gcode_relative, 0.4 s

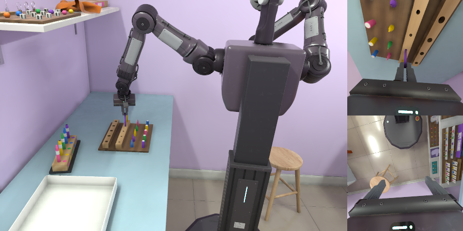R 375 -4 243, 0 0 -100, 0 100 0, 110. L 203 634 122, 37 11 -92, -30 95 0, 7. Base. Camera -1087 207 730, 90 11 -42, 14 -99 5

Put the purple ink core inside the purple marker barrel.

T2 G91 G1 X-0.2 Y0.4 Z24.1 A0.4 B0.0 C0.5 S3.6
